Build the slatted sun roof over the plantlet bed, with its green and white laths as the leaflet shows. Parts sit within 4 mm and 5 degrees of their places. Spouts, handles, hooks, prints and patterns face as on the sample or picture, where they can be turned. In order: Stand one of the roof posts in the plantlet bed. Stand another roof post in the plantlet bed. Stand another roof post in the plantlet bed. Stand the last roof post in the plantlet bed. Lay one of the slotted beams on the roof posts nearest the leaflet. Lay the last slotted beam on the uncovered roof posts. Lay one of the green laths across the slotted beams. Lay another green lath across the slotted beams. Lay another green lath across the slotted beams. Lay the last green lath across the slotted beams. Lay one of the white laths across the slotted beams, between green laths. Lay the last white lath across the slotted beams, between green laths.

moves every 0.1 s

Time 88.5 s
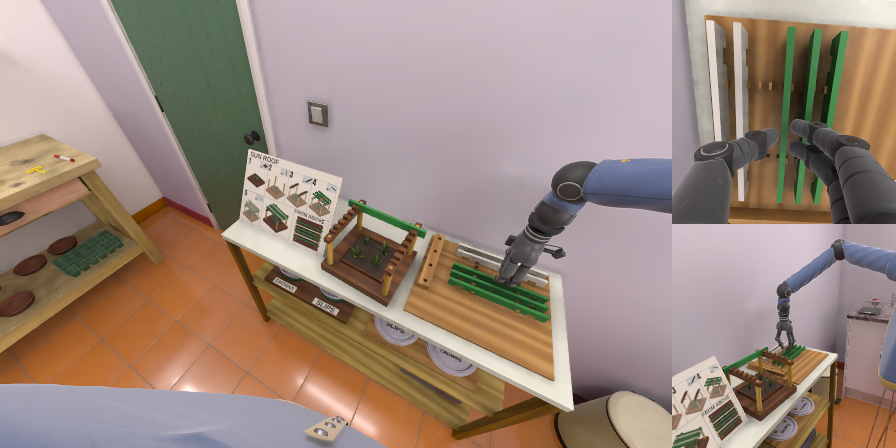C544 R632667367500600500451500413015t500481676i515518678m485518678e669524281

hold
R498498500
R498499500
hold
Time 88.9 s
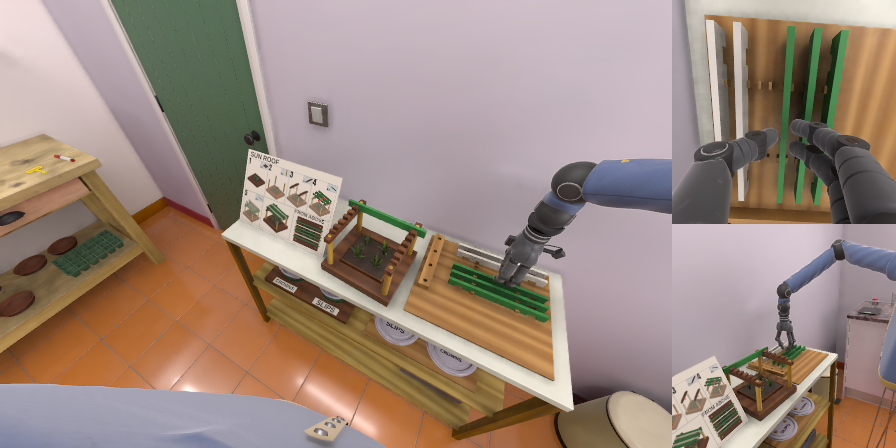C544 R632667367500600500451500413015t500481676i515518678m485518678e670525281

hold
hold
hold
R498498500
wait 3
R499504499e504515499
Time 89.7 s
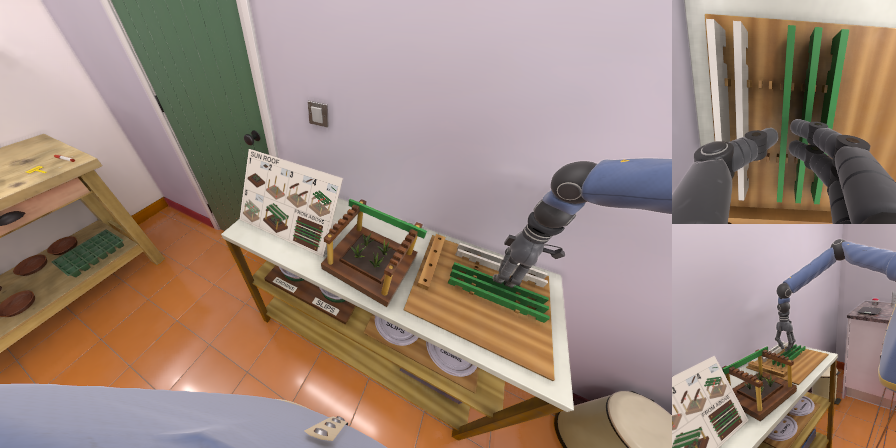C544 R632667367500600500451500413015t500481676i515518678m485518678e670525281

R498511499e507525497
R499514499e504522500
R499512500t500504500i500495500m500495500
R499507500
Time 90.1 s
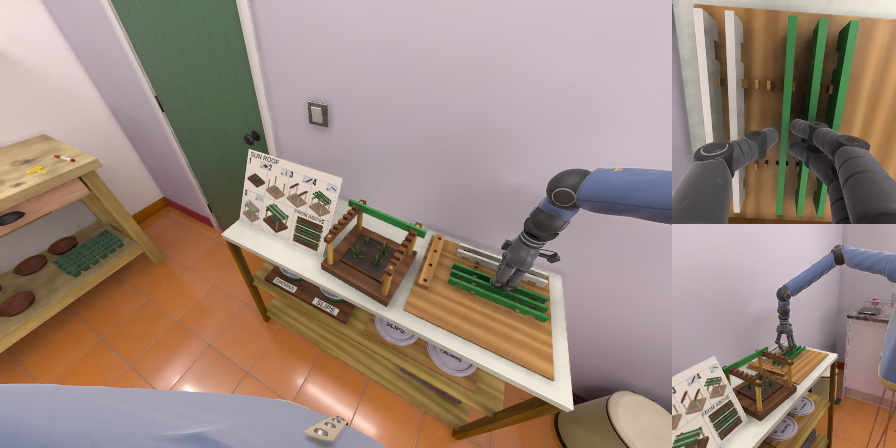C544 R632673367500600500451500413013t500481676i515517678m485517678e671532281

Rt500505500i500495500m500495500
Rt500500501i500499500m500499500
Rt500509496i500492497m500493497
Rt500519490i500485493m500485493
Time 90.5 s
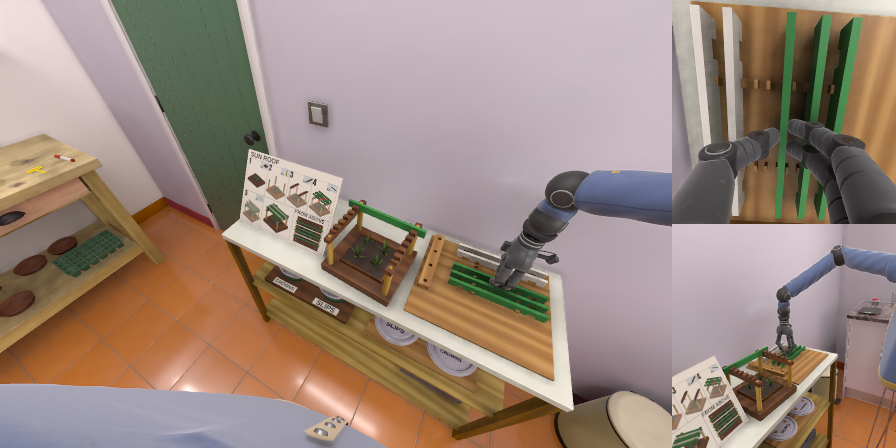C544 R632673367500600500451500413007t500484677i515513678m485513678e671533281

Rt500527485i500479490m500479490
Rt500525487
R498493499
R498484499
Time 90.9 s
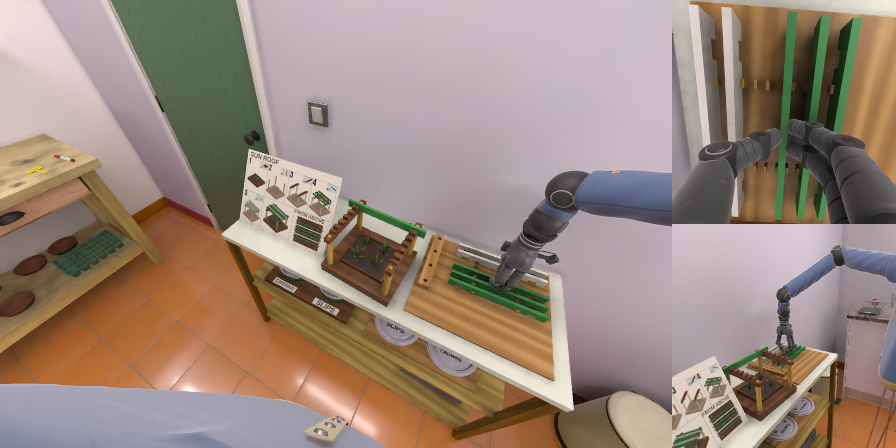C544 R632673367500600500451500413004t500486675i515512678m485512677e671532281

R499470500
R499458500
R498449500e500472490
R498446500e498470491
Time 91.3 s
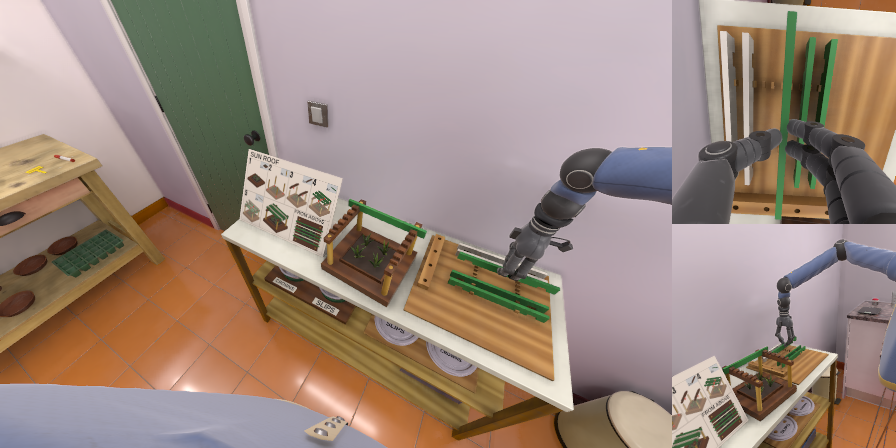C544 R631657367500600501451501413004t500486675i515512678m485512677e672523277

R497445501e497472492
R493447501e496474493
R483450504e492475500
R471457507500501500500e488479509
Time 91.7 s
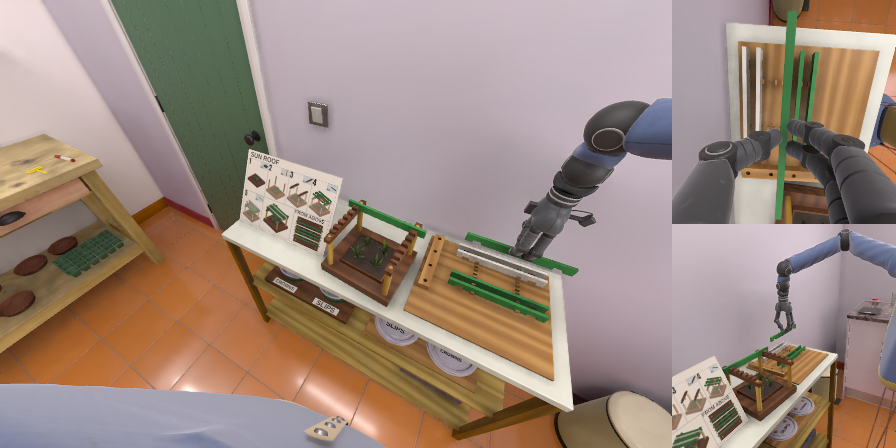C544 R628634368500600501451501413004t500486675i515512678m485512677e670510274

R459469510e484485519
R451483512500501500500e480491527
R448491514500502500500
R447494514
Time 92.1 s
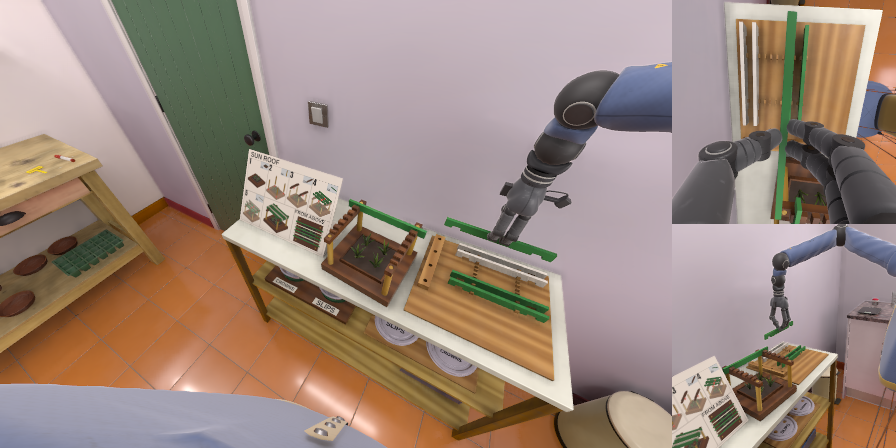C544 R609625373500600501449501414004t500486675i515512678m485512677e662505284

R447496512500501500500
R447496512500501500500
R447495513501502500500e473498531
R447495513
